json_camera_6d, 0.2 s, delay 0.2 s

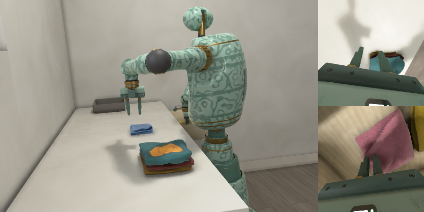R 211 152 2011, 8 97 22, 6 -23 97, 11. L -118 30 1300, 6 97 21, 100 -6 -2, 41. Base. Camera 1282, -6 -97 -22
{"right": {"position": [0.211, 0.152, 2.011], "rotation": [-0.995, 0.066, 0.074, 0.057, -0.228, 0.972], "gripper": 0.011}, "left": {"position": [-0.118, 0.030, 1.300], "rotation": [0.010, -0.215, 0.976, 0.998, -0.059, -0.023], "gripper": 0.041}, "base": [0.000, 0.000, 0.000]}

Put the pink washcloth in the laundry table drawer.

{"right": {"position": [0.211, 0.153, 2.010], "rotation": [-0.995, 0.066, 0.072, 0.055, -0.227, 0.972], "gripper": 0.007}, "left": {"position": [-0.118, 0.030, 1.300], "rotation": [0.010, -0.215, 0.977, 0.998, -0.059, -0.023], "gripper": 0.041}, "base": [0.000, 0.000, 0.000]}
